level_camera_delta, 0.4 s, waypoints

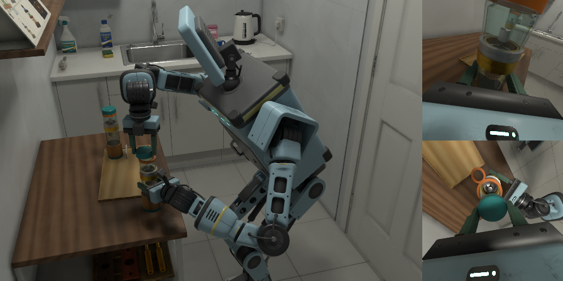R -238 684 1214, 0 100 -1, 99 0 -14, 59. L -242 832 1246, -65 15 74, 75 1 66, 58. Base. Camera 939, -1 47 88, 100 2 0

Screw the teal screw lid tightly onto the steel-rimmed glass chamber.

R500506512506499498489 L500505501499500499489
